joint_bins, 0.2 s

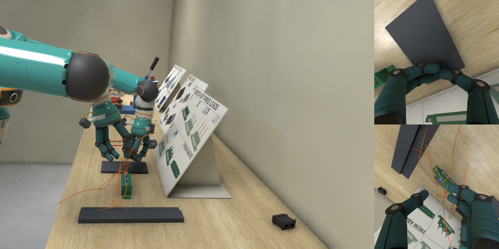R joints 96 37 -77 114 62 -95 -38, 453 -30 114, 38 -11 -92, -64 69 -34, 37, tips 0 -25 146, 12 30 146, -12 29 146. L joints 81 48 -67 84 82 -86 -72, 519 165 32, -8 -2 -100, 56 83 -6, 2, tips 0 12 130, 12 -3 129, -12 -12 131. Torso joints 451. Base. Camera 421 -1020 435, 21 95 -22, 98 -19 9

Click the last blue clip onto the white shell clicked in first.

130 129 130 130 130 126 128 65 128 128 128 128 124 129 128 125 129 128 128 128 128 128 128 128 0 128 128 128 128 128 128 128 128 128 128 128 128 128
